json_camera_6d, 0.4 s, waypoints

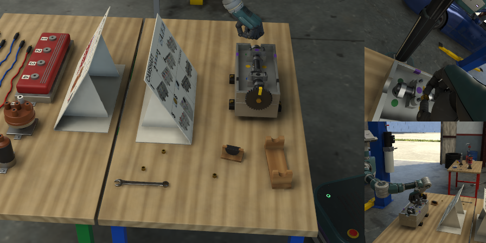R 249 -303 2110, 0 77 64, 94 22 -27, 2, tips 17 33 106, 19 57 108, 6 44 64, -10 43 57, -22 41 52. Base. Camera 1308, 0 -77 -64
{"arm": {"position": [0.249, -0.303, 2.110], "rotation": [0.347, -0.602, 0.719, 0.938, 0.224, -0.265], "gripper": 0.002, "thumb": [0.017, 0.033, 0.106], "index": [0.019, 0.057, 0.108], "middle": [0.006, 0.044, 0.064], "ring": [-0.010, 0.043, 0.057], "little": [-0.022, 0.041, 0.052]}, "base": [0.000, 0.000, 0.000]}

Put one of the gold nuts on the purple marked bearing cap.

{"arm": {"position": [0.249, -0.292, 2.119], "rotation": [0.325, -0.608, 0.724, 0.946, 0.213, -0.246], "gripper": 0.001, "thumb": [0.017, 0.036, 0.105], "index": [0.019, 0.053, 0.105], "middle": [0.006, 0.045, 0.065], "ring": [-0.010, 0.043, 0.057], "little": [-0.021, 0.042, 0.052]}, "base": [0.000, 0.000, 0.000]}
